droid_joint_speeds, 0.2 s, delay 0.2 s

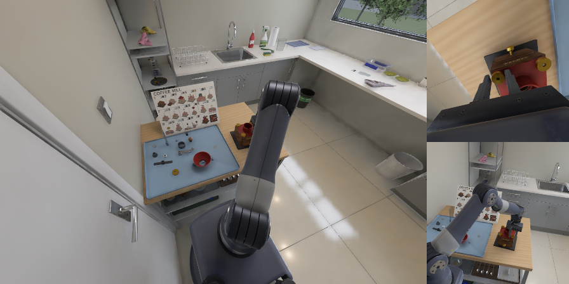R joints 40 55 62 0 63 149, 490 -368 106, -1 0 -100, 16 99 0, 33. Torso joints 546. Base. Camera 13 123 747, 60 -24 -76, -38 -93 0

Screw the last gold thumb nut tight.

[0.00, 0.01, -0.01, 0.00, 0.00, -2.07, 0.70, 0.000, 0.000, 0.000, 0.00]
